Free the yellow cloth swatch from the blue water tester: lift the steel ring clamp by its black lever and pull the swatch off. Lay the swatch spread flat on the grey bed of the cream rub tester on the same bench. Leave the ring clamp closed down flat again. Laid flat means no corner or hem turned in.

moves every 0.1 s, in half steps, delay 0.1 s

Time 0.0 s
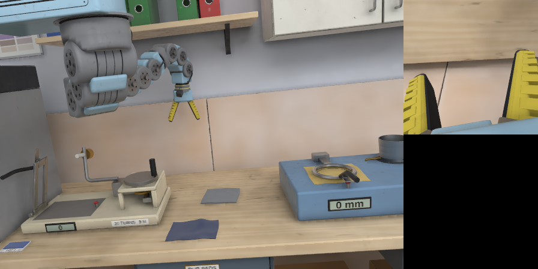C512 R474557601494600504402495482092e449498550

hold
B500497494
B500490479
B500481462
B500475452
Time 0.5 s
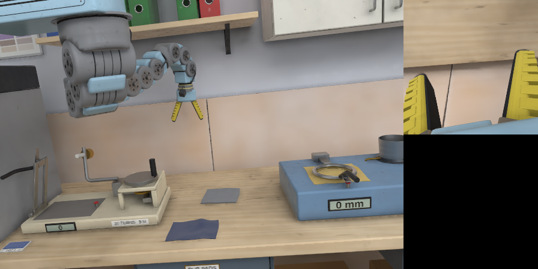C512 R480557596494600504401495486092e451498548

B501475452
B502481462
B502490480
hold
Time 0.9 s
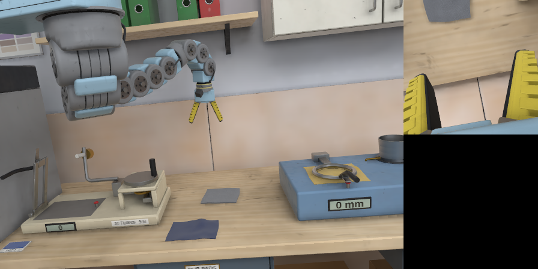C512 R499557576495600505400495499092e465498531

hold
hold
hold
hold
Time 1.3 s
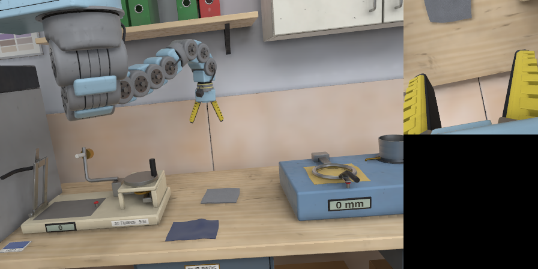C512 R499557576495600505400495499092e465498530

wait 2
R503500501
R509498500499500498500
R513496500501500497500
R518496501500500496500
R522496499500500496500
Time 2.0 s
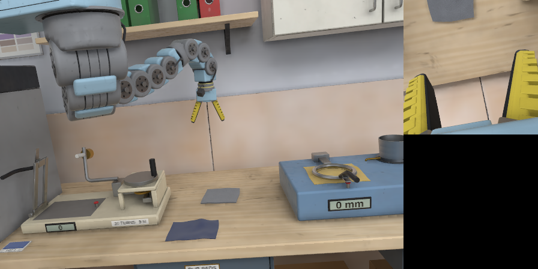C512 R501556576496600505400496499092e466498531

R527496501501498493500
R532496498501498493500
R537494498500498491500
R539494499500498491500
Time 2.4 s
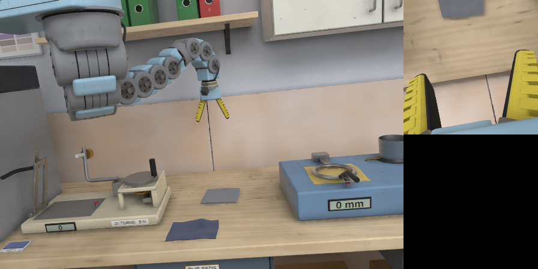C512 R506555576500600506400500498092e469499531

R541496498500500491500
R547494498499498489500e525514502
R549494497499498487500
R551494496500498487500
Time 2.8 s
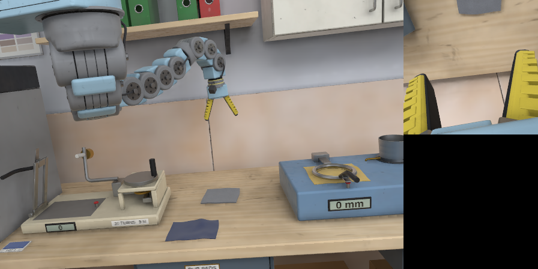C512 R516554576507600505400508496092e473500532

R552494493501496488500
R556496492499496487500e530516497
R558498491499498487500e534522497
R558500488499496487500e536524497
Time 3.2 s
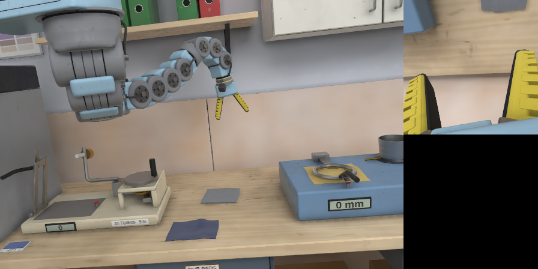C512 R528553574517598505402517494092e479503532

R560502487497496488500e537520494
R561504485497496488500e537522494
R560506483497496488500e536526488
R559508479497496488500e538530487
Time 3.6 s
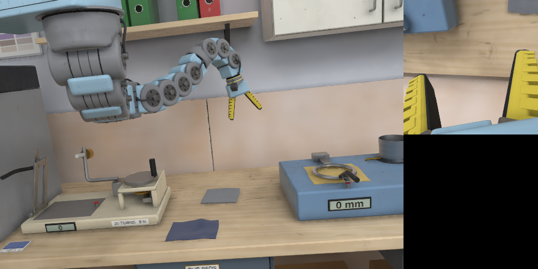C512 R541553572525597503404525491092e487508531

R560510477497494488500e539534484
R559514475498494490500e540532481
R557516471498494490500e541536479
R557518471496494491500e540536477
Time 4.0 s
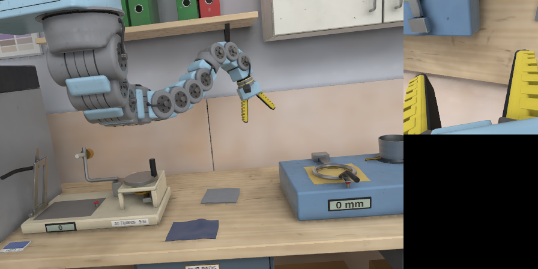C512 R554555566533594501407533486092e496514528

R555522466497496493500e541536474
R554522464497496495500e541536470
R552526460497494495500e542542467
R549526459497494495500e539542464
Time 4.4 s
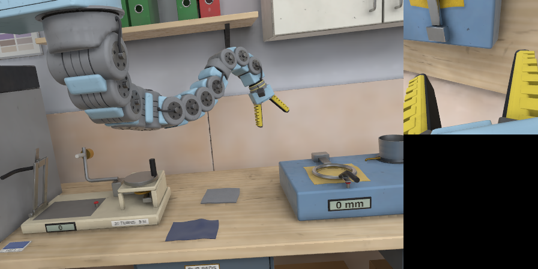C512 R566560559538592500409537482092e505521522

R546528457498496496500e536538463
R542530454499496498500e536542459
R543528451501496497500
R540530448501496497500
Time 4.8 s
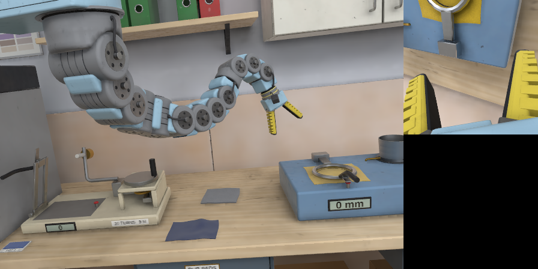C512 R576566550541591500411540477092e513530514

R535532448500496500500
R532530445
R530526446504498500500
R527526445
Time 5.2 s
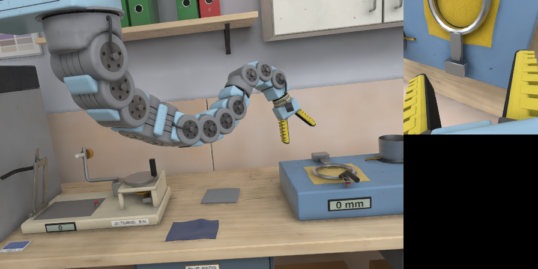C512 R585572538541591501412540475092e519538504

R526526442504500500500
R523522445507500501500
R521522442507500501500e504538471
R520520442507502501500e501534479
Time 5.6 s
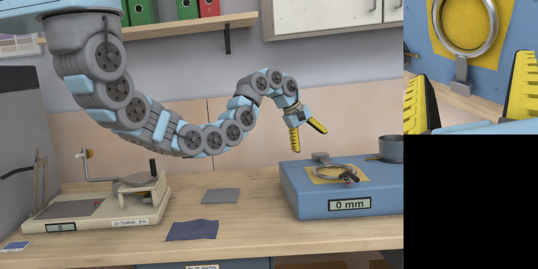C512 R590577525542591505412541477092e524545491

R517518432510502502500e501532464
R520516425510504502500e506526451
R517512437510504502500e506520455
R512512446507504501500e503520459
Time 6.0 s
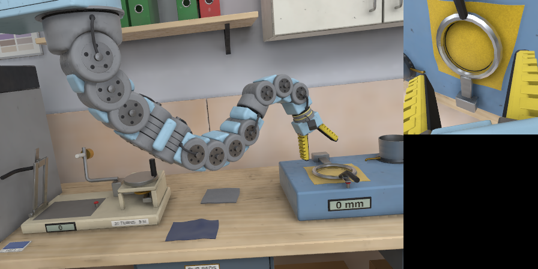C512 R594581512541591510411542480092e524551484

R511512442507504501500e501518460
R510506447509504500500e500514462
R510504447511504499500e501512464
R507506448509506500500
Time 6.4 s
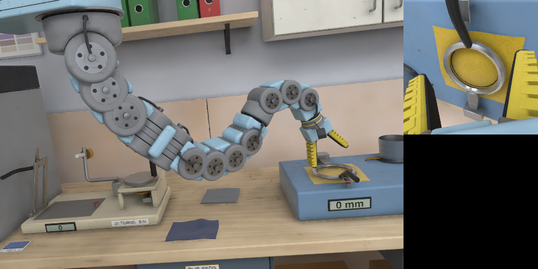C512 R596583500541590514411543486092e525555475

R505504449509506500500
R505500454509506500500e497508470
R505500454508506498500e496506478
R507500457506506499500e497506475
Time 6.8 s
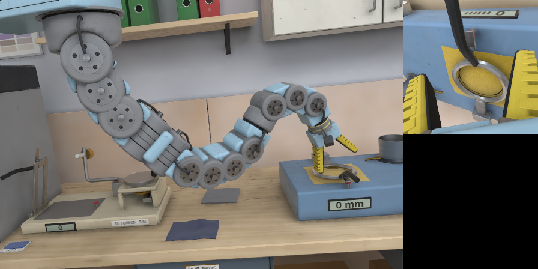C512 R597584489542589519410544493092e524558467

R503500459506506499500e500506476
R503500463506504499500e497506479
R502502466506504499500e496504482
R502498471506504499500
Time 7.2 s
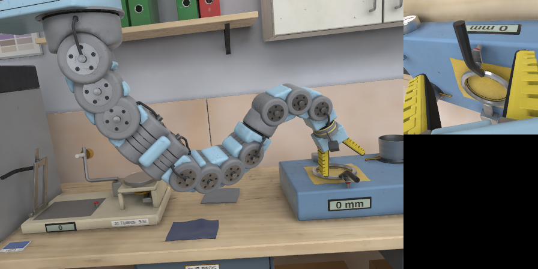C512 R598584480544587522411545499092e523559462

R501498473504504500500
R502500475502504499500
R502498481502504499500
R500498487502502499500
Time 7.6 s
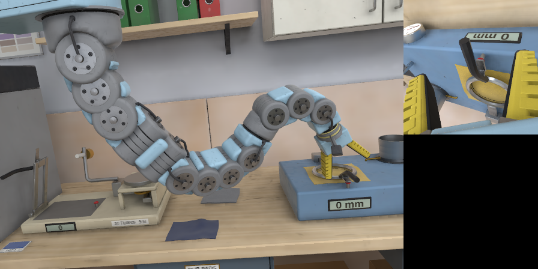C512 R599583474545586524411546503092e523560459

R500498491502502499500
R500500496
hold
R500500500
